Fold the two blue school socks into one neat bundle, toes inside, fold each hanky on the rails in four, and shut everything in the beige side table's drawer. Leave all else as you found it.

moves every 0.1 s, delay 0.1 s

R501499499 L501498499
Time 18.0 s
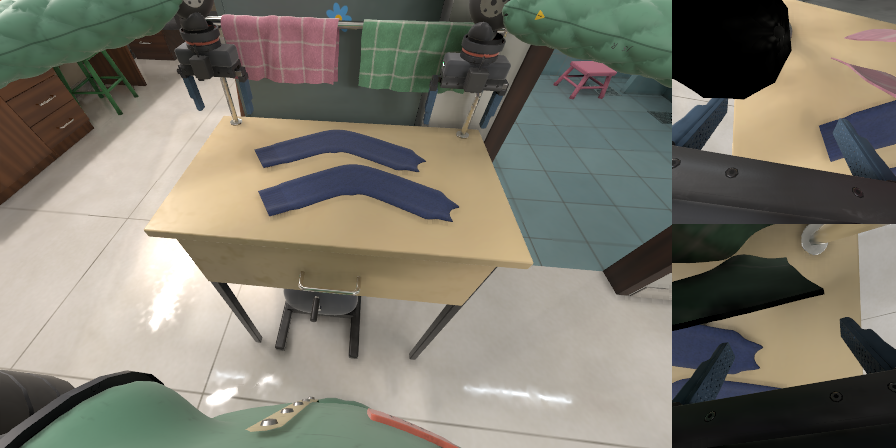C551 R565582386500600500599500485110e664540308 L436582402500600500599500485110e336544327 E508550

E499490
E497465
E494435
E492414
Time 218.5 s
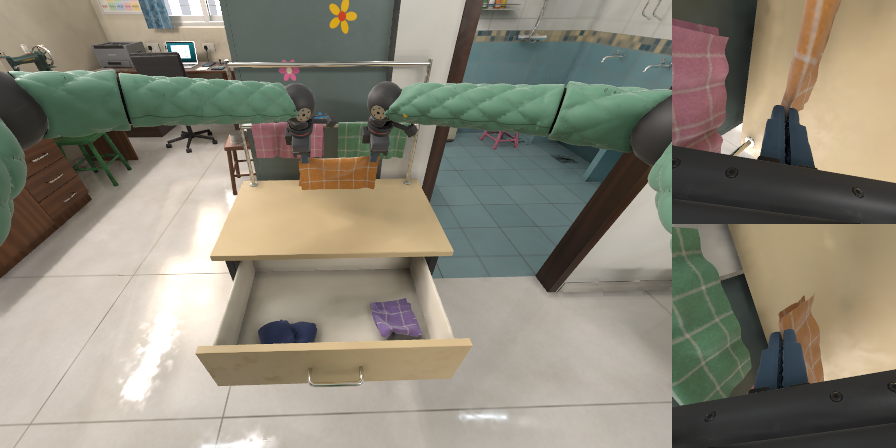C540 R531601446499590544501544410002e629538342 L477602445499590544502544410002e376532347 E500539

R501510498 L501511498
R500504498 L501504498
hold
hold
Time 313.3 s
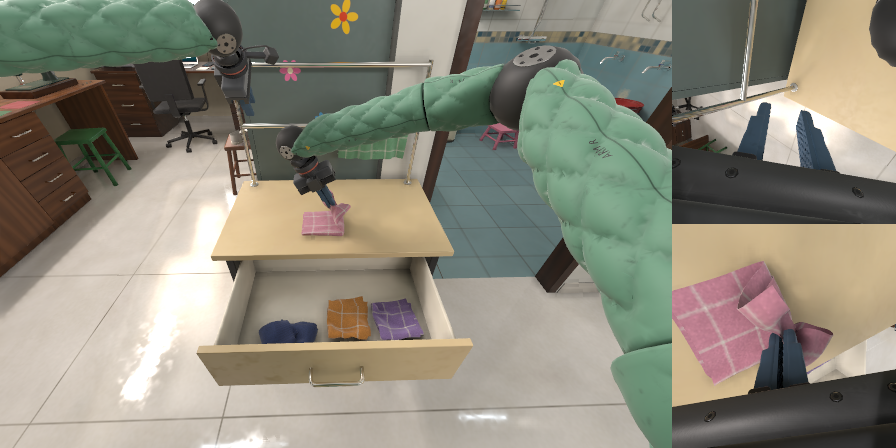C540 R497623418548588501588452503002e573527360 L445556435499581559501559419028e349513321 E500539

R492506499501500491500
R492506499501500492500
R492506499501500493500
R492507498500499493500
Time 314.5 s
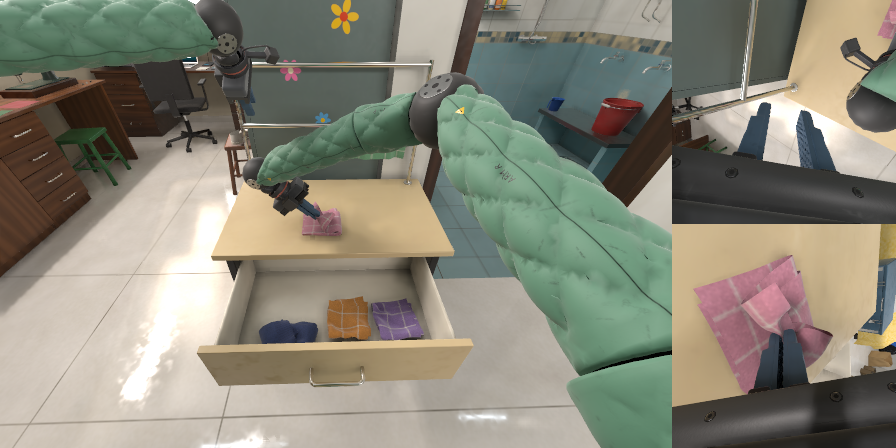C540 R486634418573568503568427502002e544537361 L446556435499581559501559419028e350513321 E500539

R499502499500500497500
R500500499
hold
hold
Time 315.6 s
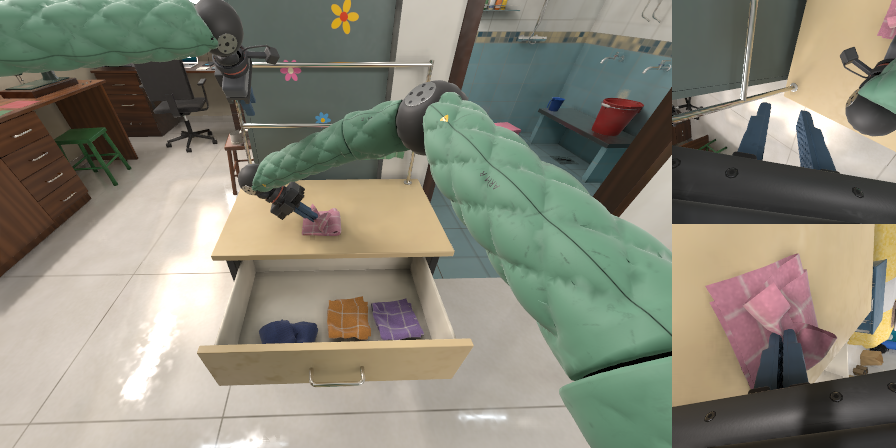C540 R485635418576565502565424502019e541538361 L446556435499581559501559419028e350513321 E500539

R496497499
R495497499
R493498499
R492499499
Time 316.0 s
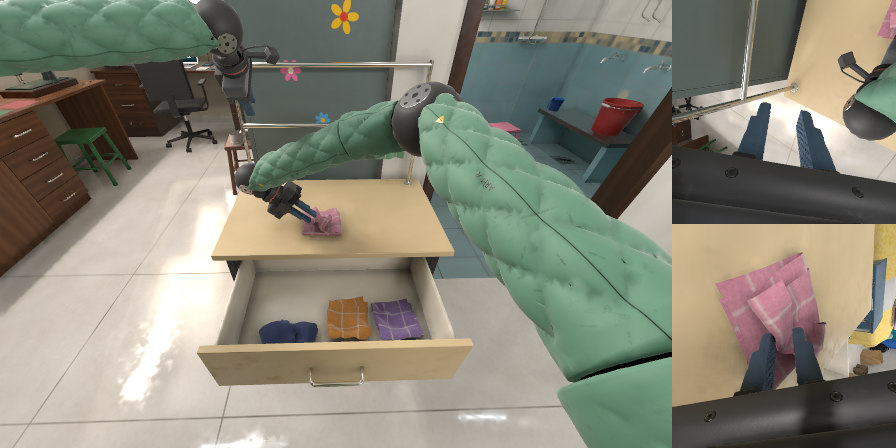C540 R482635418576565502565424502019e539539361 L446556435499581559501559419028e350513321 E500539

R491500498
R490500498e481510497
R489500499
R489499499
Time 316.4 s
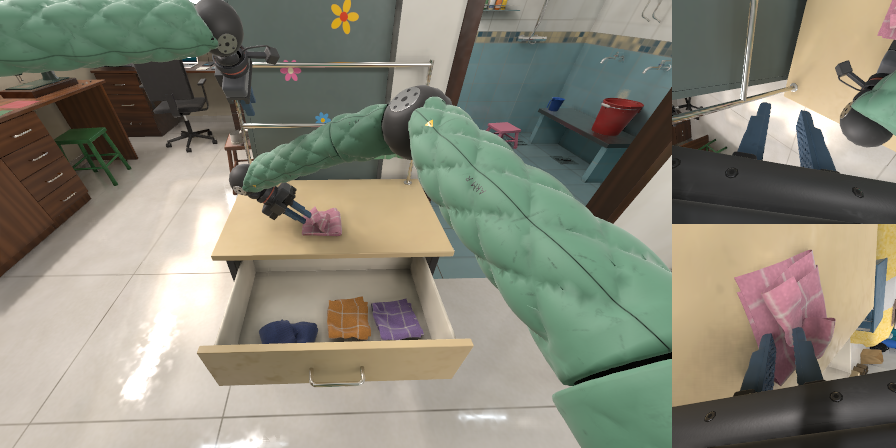C540 R478635418576565502565424502019e534540360 L446556435499581559501559419028e350513321 E500539

R489500498
R489499498
R489497499500500501500
R489494499500500504500
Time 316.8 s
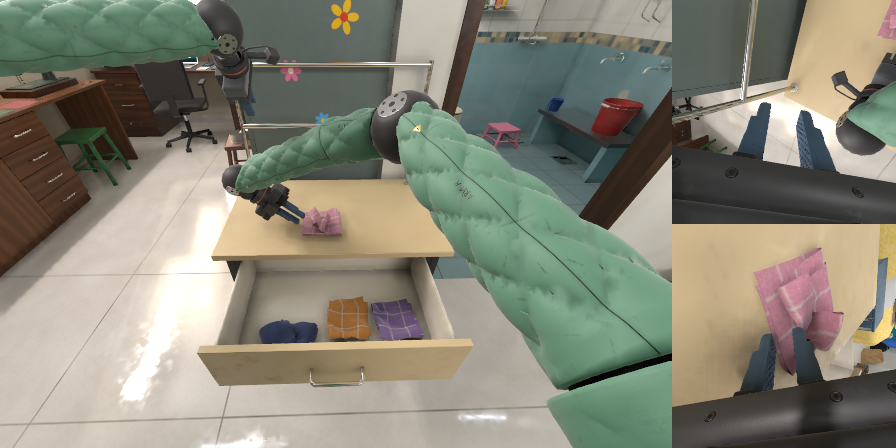C540 R473636418575566502566425502019e530542359 L446556435499581559501559419028e350513321 E500539

R488490499500500507500
R492485499500500511500
R496481499500500514500
R502482499500500513500
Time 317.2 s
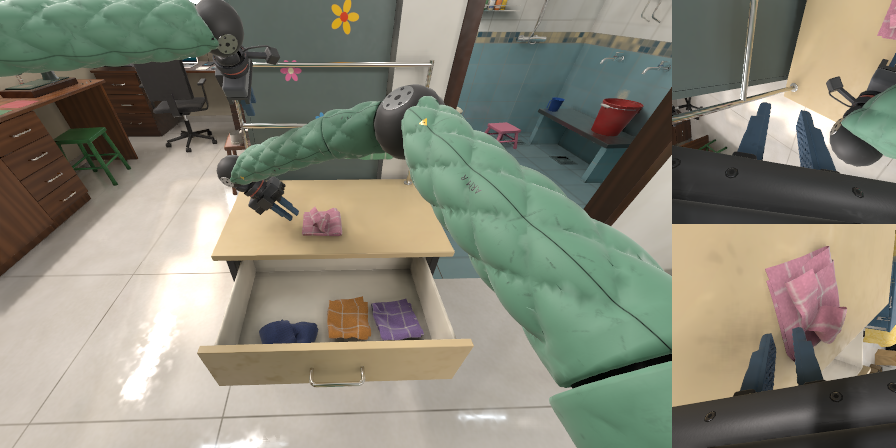C540 R469631418565576502576435502019e536537360 L446556435499581559501559419028e350513321 E500539

R504486499499500511505
R508487499499500511500
R511484499499500514508
R515483499500500516500
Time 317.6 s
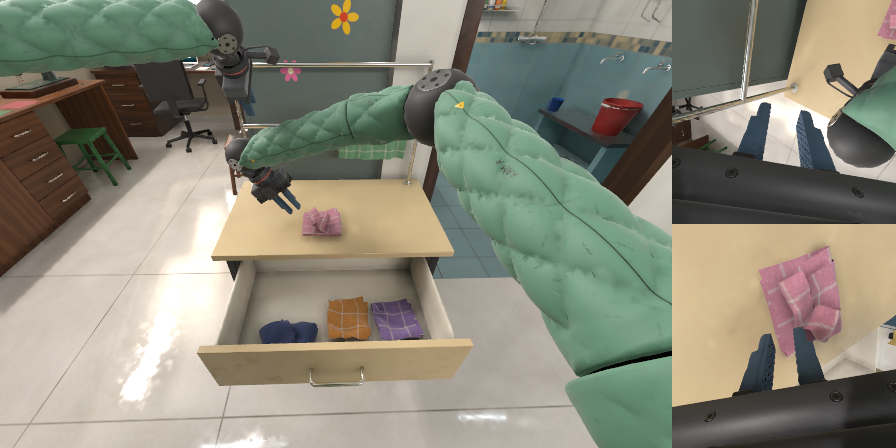C540 R471625418551586502586449503027e549533361 L446556435499581559501559419028e350513321 E500539

R518485499500500517504
R520490500499500516500
R522494500499500516505
R524498499499500514500
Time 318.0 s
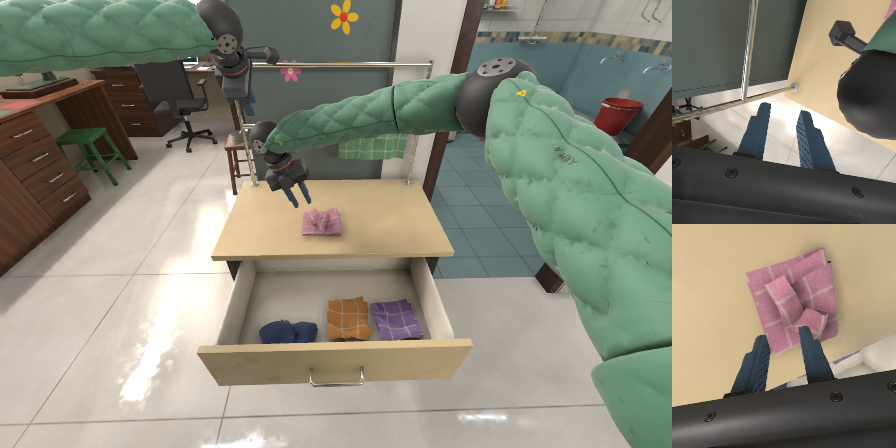C540 R478621418530595501595470503036e570531361 L446556435499581559501559419028e349513321 E500539

R528499500499500512504
R530500500499500511500
R533501499500500511504e544513494
R535501499500500511500e543511492
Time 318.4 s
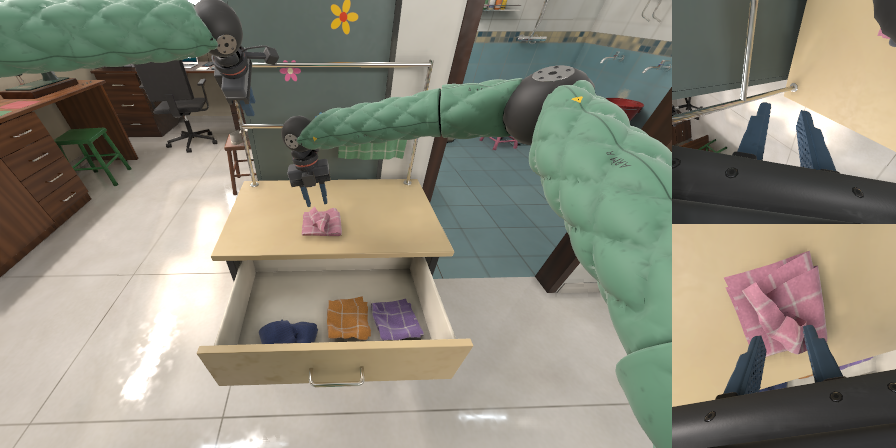C540 R490622418514599501599486504044e591534358 L445556435499581559501559419028e349513321 E500539

R535500500499500511500
R528501500499500508500
R520501499500500505500
R511500499500500503500
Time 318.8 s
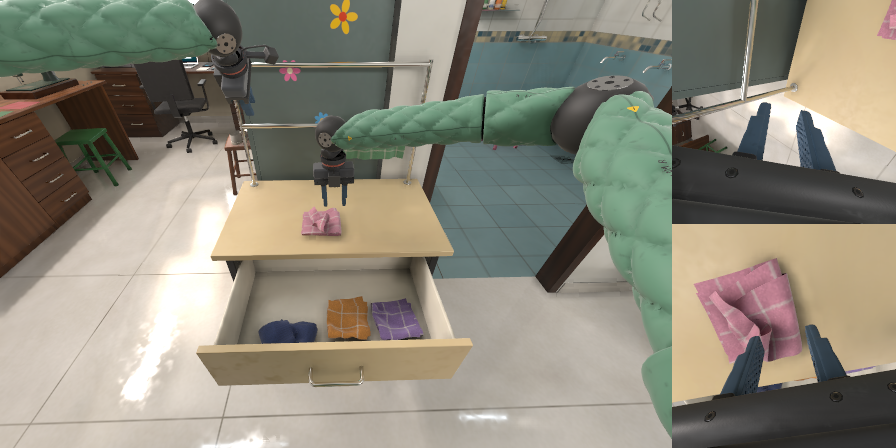C540 R501622418502600500600498504044e606536354 L445556435499581559501559419028e348513321 E500539

R504499499500501501503
hold
R501498499500500500500
hold
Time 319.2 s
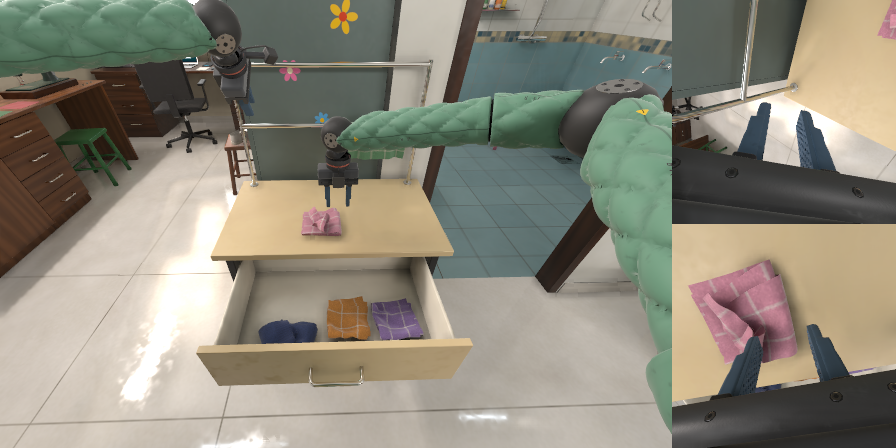C540 R503622418501600500600499503047e608536353 L445556435499581559501559419028e349513321 E500539

hold
hold
hold
R502500499
R504503500
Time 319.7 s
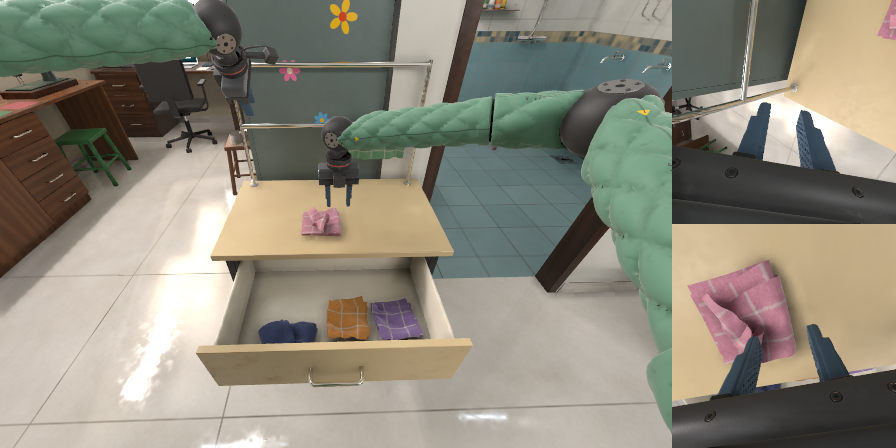C540 R503622418501600500600499503047e608537353 L445556435499581559501559419028e349513321 E500539

R507506500
R508508500
R508510500
R506512499500499500500
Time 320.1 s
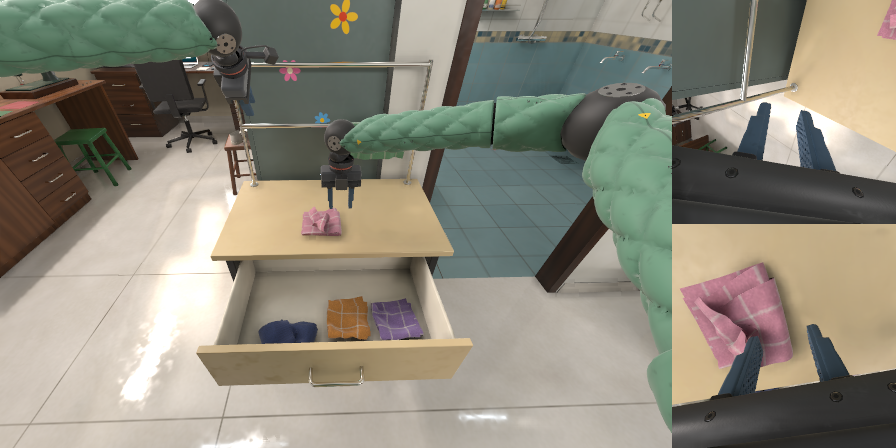C540 R505626419500600500600500503047e609539353 L445556435499581559501559419028e349513321 E500539

R503514499
R500515498
R496512497
R493509497
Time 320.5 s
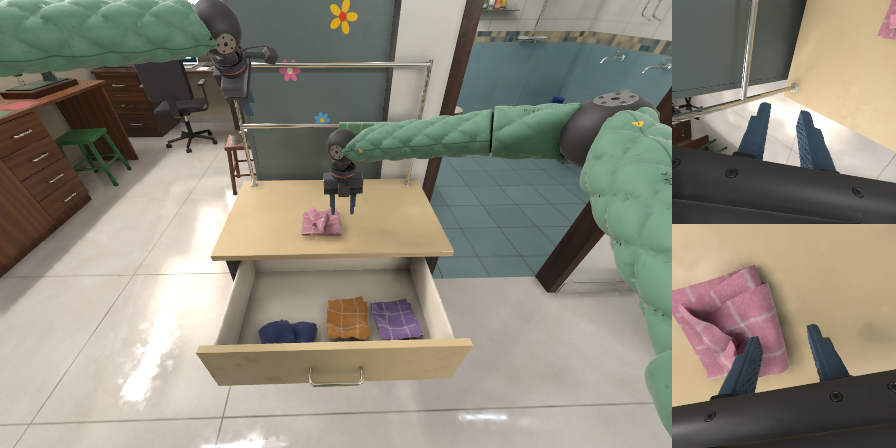C540 R506632418501600500600499504047e609542354 L445556435499581559501559419028e348513321 E500539

R489504496
R487501495
R485499494e483502506
R484499494e480502507
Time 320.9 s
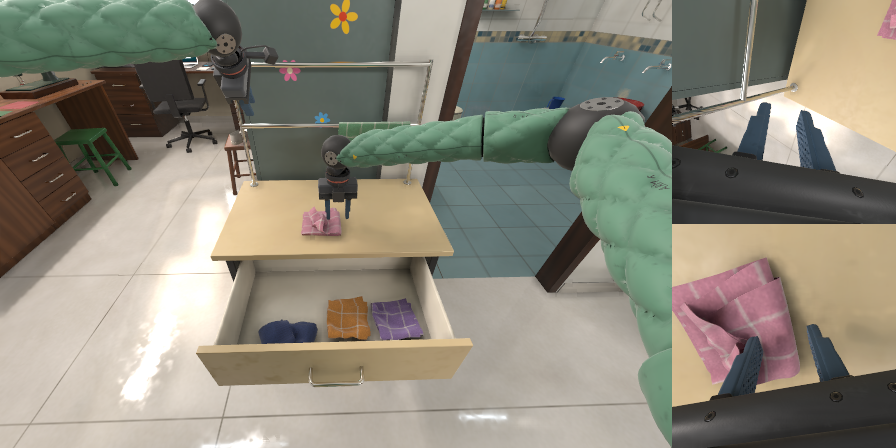C540 R501634417501600500600499504047e605543355 L445556435499581559501559419028e349513321 E500539

R483498495e480505507
R484499495
R484500495
R485500496
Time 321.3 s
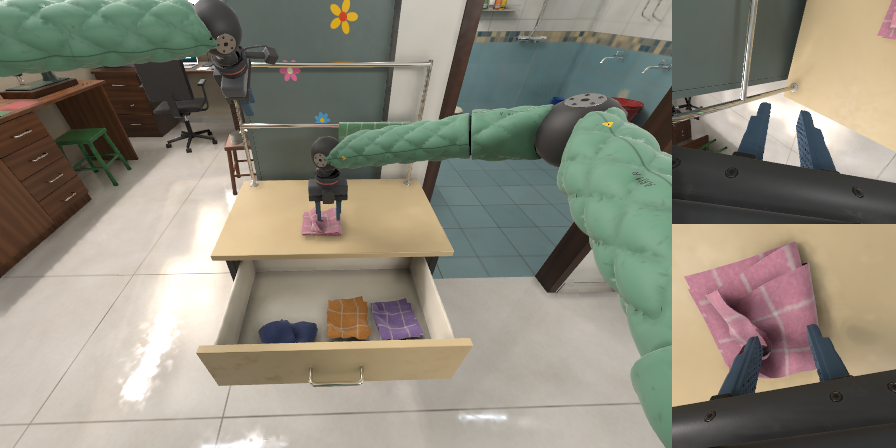C540 R494634415501600500600499504047e600542357 L445556435499581559501559419028e349513321 E500539

R484499496
R485498496
R487499496
R489499497
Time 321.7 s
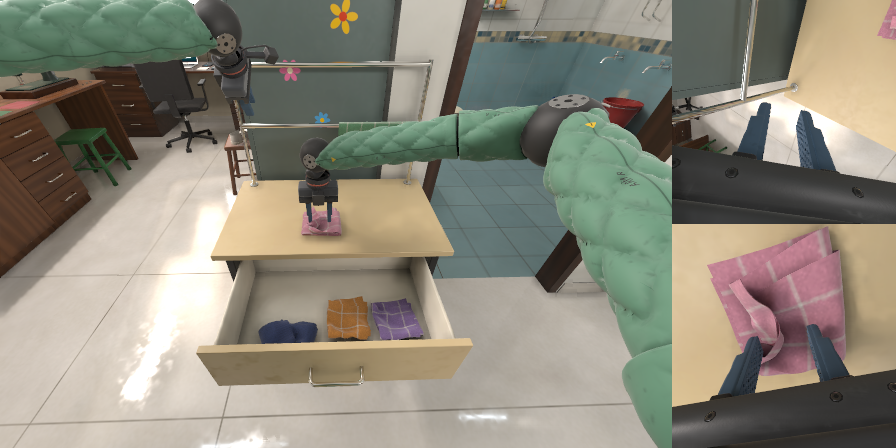C540 R487635414501600500600499504047e595543358 L445556435499581559501559419028e349513321 E500539

R492499498
R495497498
R496491498
R496483499500500500497
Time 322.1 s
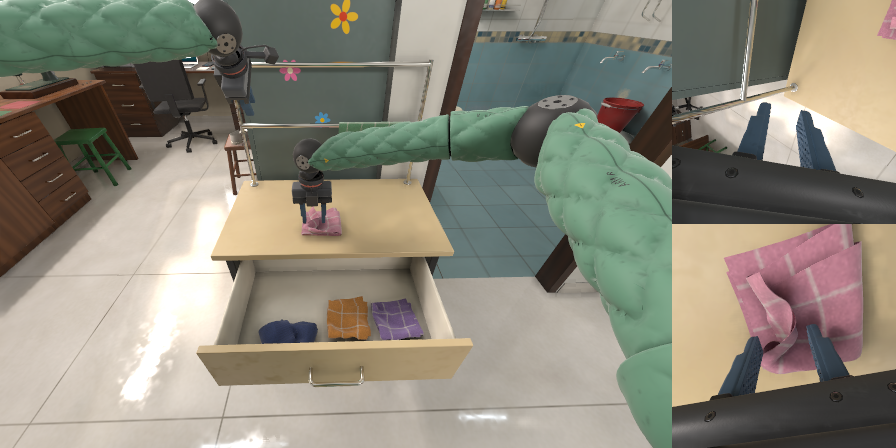C540 R483635414501600500600499504047e592543359 L445556435499581559501559419028e349513321 E500539

R498479499500500500497
R501480499
R508484500500500500496
R516488502500500500497
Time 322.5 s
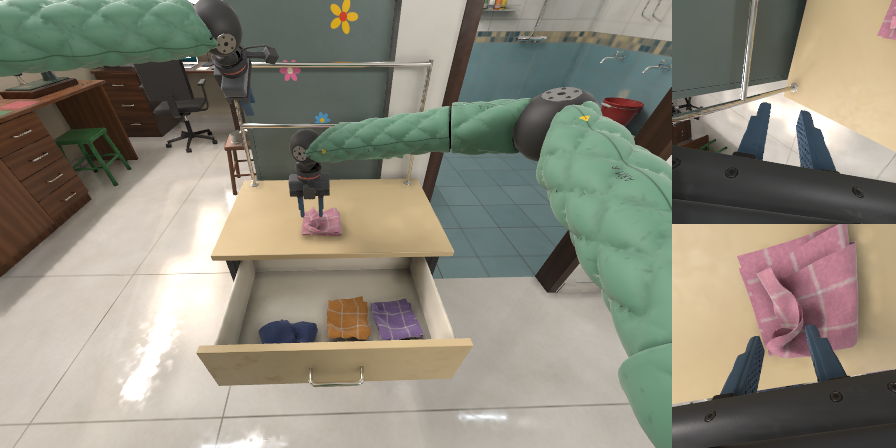C540 R483627414501600500600499504043e593539358 L445556435499581559501559419028e349513321 E500539

R526490505e515500496
R532492506e518500495
R532494506e518503495
R528497504e515506496
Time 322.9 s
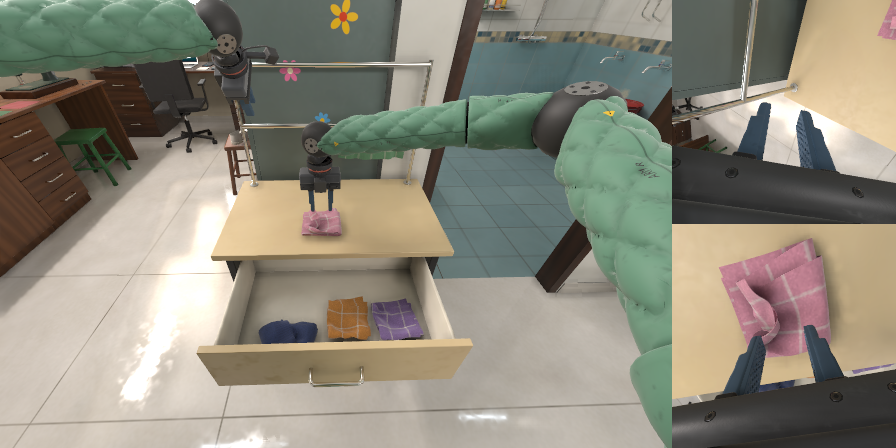C540 R493624416501600500600499504041e602537355 L445556435499581559501559419028e349513321 E500539

R517498502e506506499
Re499506501
hold
R501499499
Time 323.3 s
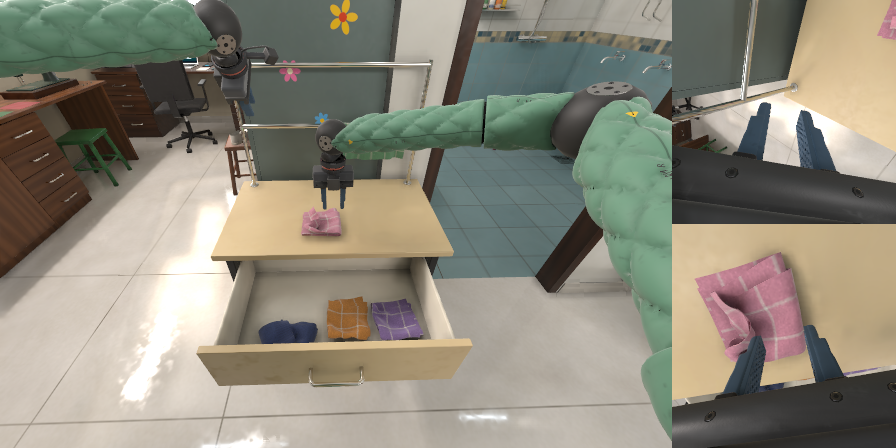C540 R499624417501600500600499504041e605538354 L445556435499581559501559419028e348513321 E500539

hold
hold
hold
R502498499
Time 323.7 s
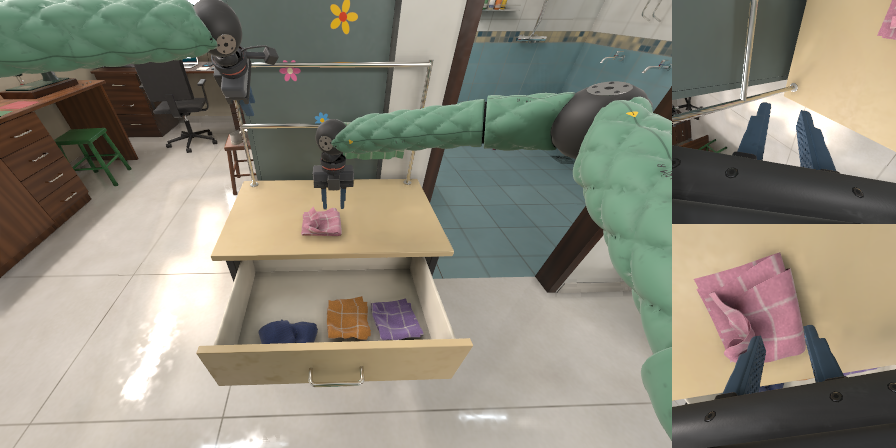C540 R499624417501600500600499504041e605537354 L445556435499581559501559419028e349513321 E500539

hold
hold
hold
R502503500500500501500
R503507501
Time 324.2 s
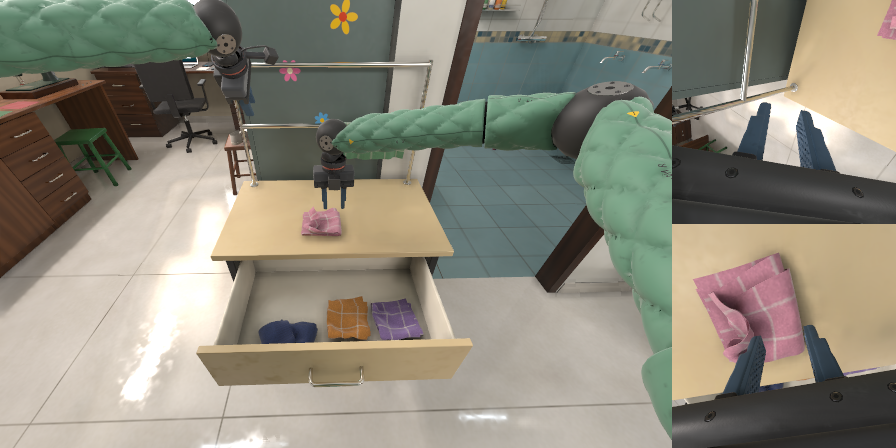C540 R499624417501600500600499504041e606538354 L445556435499581559501559419028e349513321 E500539

R505512501500500501500
R504514502500500501500
R503515501
R502515500500500501500
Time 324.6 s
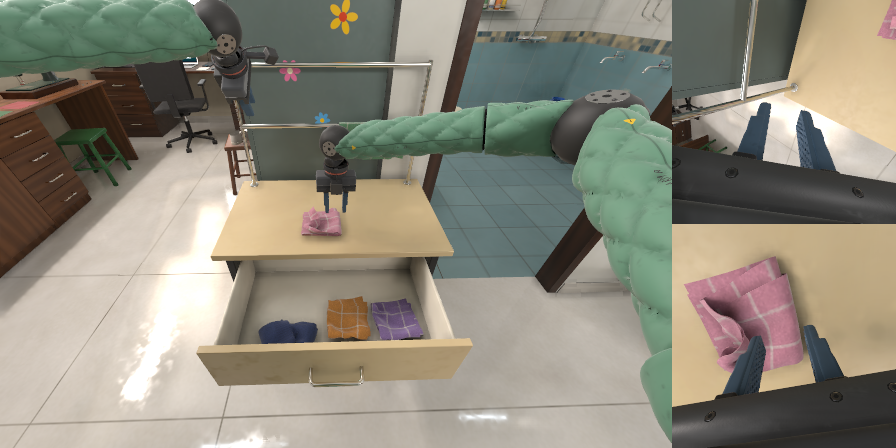C540 R501630418499600500600501504041e606542354 L445556435499581559501559419028e349513321 E500539

R501516499
R501516499e492514504
R501513499e491510504
R501510499
